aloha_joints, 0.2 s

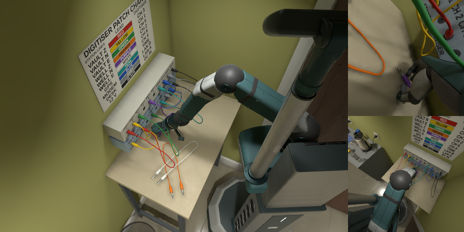R joints -68 54 103 -18 -29, 282 551 852, 31 1 -95, -1 100 0, 16, tips 17 25 107, 17 69 108, 6 43 74. Torso joints 713. Base. Camera -418 452 2004, 57 2 -82, -3 -100 -4
[-1.193, 0.941, 1.800, -0.314, -0.500, 0.16, 0.017, 0.025, 0.107, 0.017, 0.069, 0.108, 0.006, 0.043, 0.074, 0.713, 0.000, 0.000, 0.000]

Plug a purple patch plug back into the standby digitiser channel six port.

[-1.186, 0.942, 1.798, -0.309, -0.492, 0.16, 0.017, 0.025, 0.107, 0.017, 0.069, 0.108, 0.006, 0.043, 0.074, 0.713, 0.000, 0.000, 0.000]
